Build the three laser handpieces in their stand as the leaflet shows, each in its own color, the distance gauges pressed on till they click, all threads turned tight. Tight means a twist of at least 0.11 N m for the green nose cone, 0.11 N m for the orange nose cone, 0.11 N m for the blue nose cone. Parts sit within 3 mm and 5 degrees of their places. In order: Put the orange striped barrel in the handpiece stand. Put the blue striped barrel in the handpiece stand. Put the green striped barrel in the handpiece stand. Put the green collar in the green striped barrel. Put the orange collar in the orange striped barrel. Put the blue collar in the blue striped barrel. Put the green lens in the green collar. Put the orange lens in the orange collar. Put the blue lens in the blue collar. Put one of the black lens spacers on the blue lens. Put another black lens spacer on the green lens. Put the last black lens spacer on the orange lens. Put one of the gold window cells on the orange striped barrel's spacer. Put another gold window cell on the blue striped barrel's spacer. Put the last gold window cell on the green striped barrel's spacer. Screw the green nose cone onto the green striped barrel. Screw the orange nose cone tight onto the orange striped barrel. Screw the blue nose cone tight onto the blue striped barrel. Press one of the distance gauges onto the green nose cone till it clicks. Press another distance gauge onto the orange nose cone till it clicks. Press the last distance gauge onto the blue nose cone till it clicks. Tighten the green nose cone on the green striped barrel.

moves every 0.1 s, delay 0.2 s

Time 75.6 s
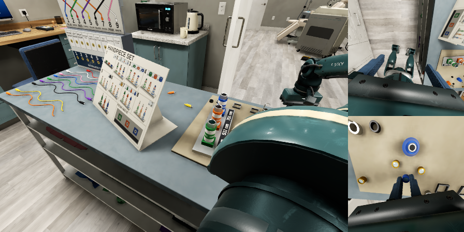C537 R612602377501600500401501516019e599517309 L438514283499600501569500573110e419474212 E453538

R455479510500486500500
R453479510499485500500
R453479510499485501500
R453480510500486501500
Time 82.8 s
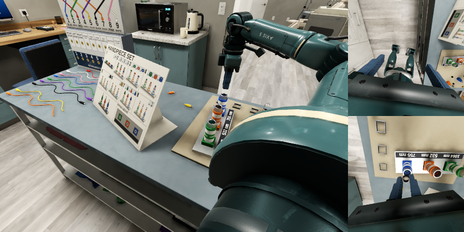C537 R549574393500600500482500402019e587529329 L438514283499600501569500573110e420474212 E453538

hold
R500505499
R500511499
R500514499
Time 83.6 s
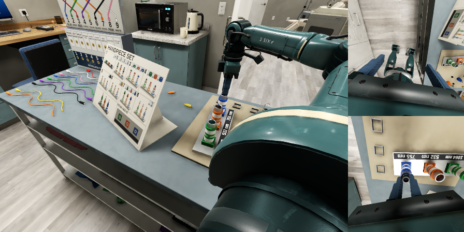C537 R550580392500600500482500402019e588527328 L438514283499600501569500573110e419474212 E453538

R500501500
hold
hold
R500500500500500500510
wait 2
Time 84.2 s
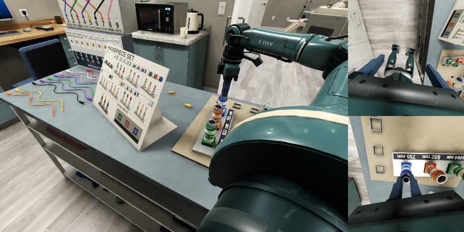C537 R550582392500600500482500402019e588527328 L438514283499600501569500573110e419474212 E453538

hold
R501498499
R502494499
R509490495500497500500
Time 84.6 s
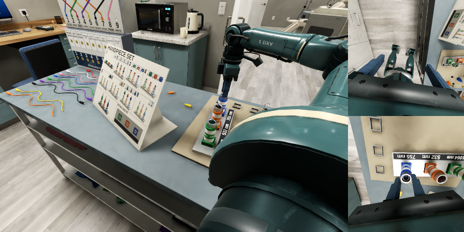C537 R550582392500600500482500402029e588527328 L438514283499600501569500573110e419474212 E453538

R518489488500493500500
R525489483501492500500
R527490482501491500500
R524494485500493500503
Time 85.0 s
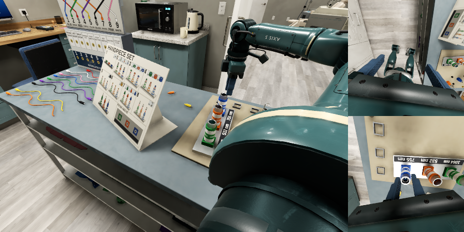C537 R554578389500600500487500401029e591522324 L438514283499600501569500573110e420474212 E453538

R516499490499496500500
R508501495
hold
hold
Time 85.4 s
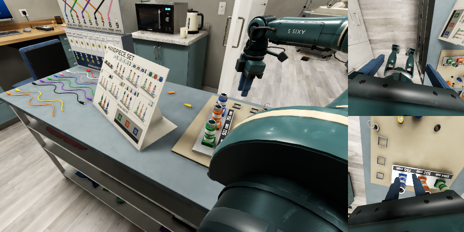C537 R563576383500600500496500400032e595515315 L438514283499600501569500573110e419474212 E453538

hold
R500500500
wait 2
B499500496
B497500484
B494501467
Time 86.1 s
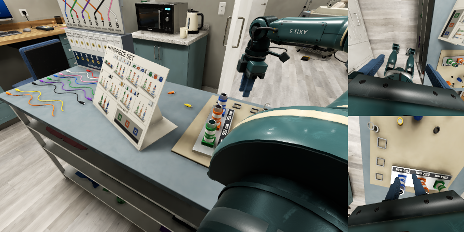C537 R564576382500600500497500400032e595515314 L438514283499600501569500573110e419474212 E453538

B492501451
B490502440
B489502436
B489502435
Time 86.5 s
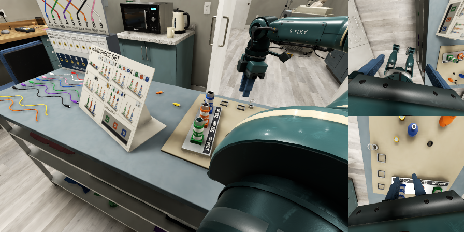C537 R564576382500600500497500400032e595514314 L438514283500600501569500573110e420474212 E453538

B490501440
B491501451
B494501465
B497500482
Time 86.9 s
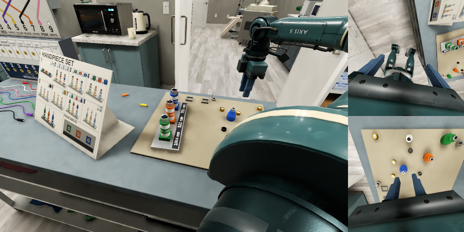C537 R564576382500600500497500400032e595514314 L438514283499600501569500573110e419474212 E453538

hold
hold
hold
hold
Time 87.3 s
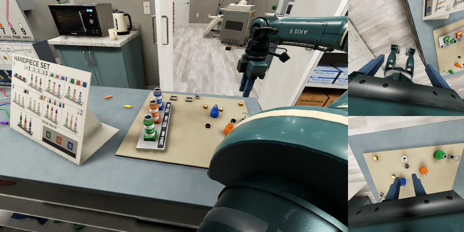C537 R564576382500600500497500400032e595514314 L438514283499600501569500573110e420474212 E453538

hold
R500501500
R500505500
R499512500
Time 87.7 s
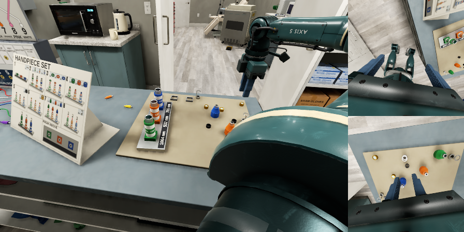C537 R564576382500600500497500400032e595514314 L438514283499600501569500573110e419474212 E453538

R499527501500499500500
R499542501
R499549501500499500500
R499547500
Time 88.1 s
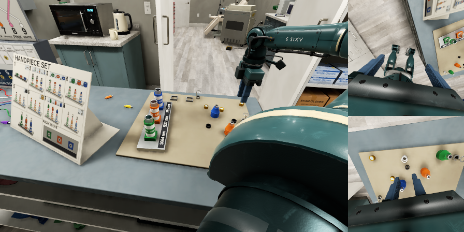C537 R564585383500600500497500400032e595516315 L438514283499600501569500573110e420474212 E453538

R499535500501499500500
R500521500
R500510500
hold
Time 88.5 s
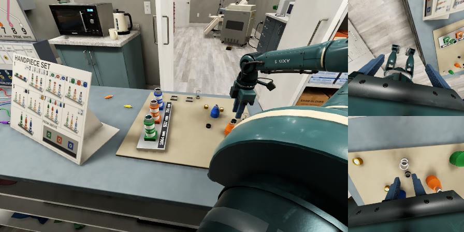C537 R563602383500600500499500400032e594520319 L438514283499600501569500573110e419474212 E453538

hold
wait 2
R499505498
R497510496
R497511496
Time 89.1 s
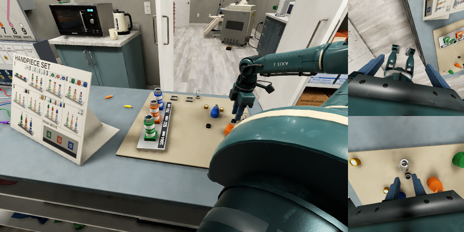C537 R563604383500600500499500400032e593520320 L438514283499600501569500573110e419474212 E453538

R499510498
R500506499
R500502500
hold
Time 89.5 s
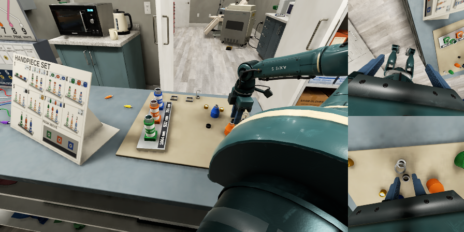C537 R563608381500600500499500400032e593521320 L438514283499600501569500573110e419474212 E453538

R500500500500500500481
hold
hold
hold
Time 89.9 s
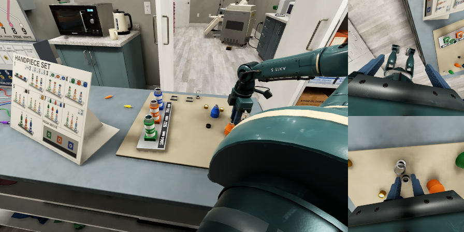C537 R563609381500600500499500400023e593521321 L438514283499600501569500573110e419474212 E453538

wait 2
R498498500
R494493499
R484488495
R471484491
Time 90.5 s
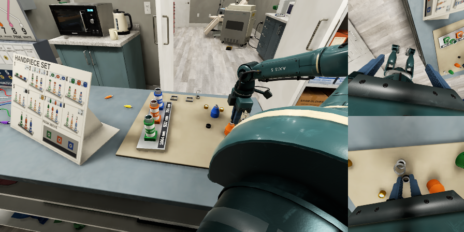C537 R562608381500600500499500400019e593521320 L438514283499600501569500573110e419474212 E453538

R461482487
R456482485499500500500
R453482485e496514510
R453482485
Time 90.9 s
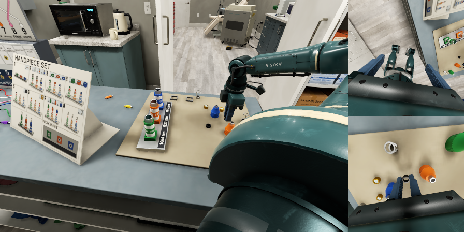C537 R551602378500600501499501400019e593521321 L438514283499600501569500573110e420474212 E453538

R453482485
R452482485
R453483485
R452483484
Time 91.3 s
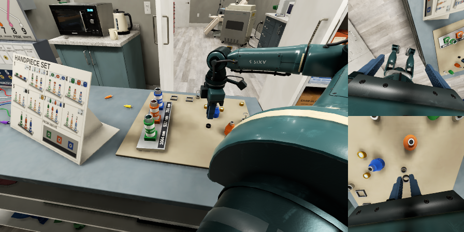C537 R530593371500600500499500400019e590528327 L438514283499600501569500573110e419474212 E453538

R452482484
R453482485e457538526
R452482485499500500500e454524524
R453483485e454509521
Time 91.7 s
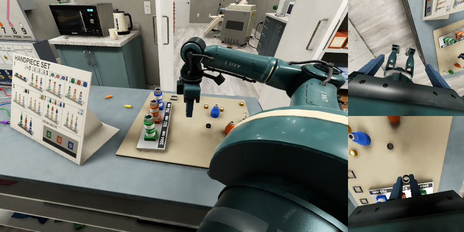C537 R510586365500600501499501400019e578545338 L438514283499600501569500573110e420474212 E453538

R454483485e455499518
R456485486e460492514
R464489488e469487510
R476494492500499501500e480487506
